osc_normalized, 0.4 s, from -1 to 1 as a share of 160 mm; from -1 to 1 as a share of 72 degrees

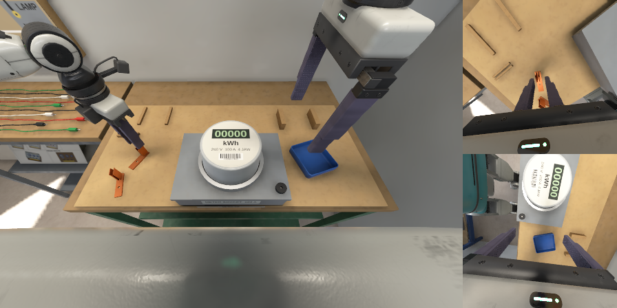R 361 -146 260, 1 1 -100, 100 1 1, 128. L 431 300 91, 0 0 -100, -49 -87 1, 28. Base. Head 0 57. Camera 140 0 474, 54 0 -84, 0 -100 0

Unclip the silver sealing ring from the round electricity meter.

[0.000, 0.000, 0.000, 0.000, 0.000, 0.000, -1.00, 0.013, 0.029, -0.046, 0.002, -0.001, 0.021, 0.56, 0.000, 0.000, 0.000, 0.000, 0.000]
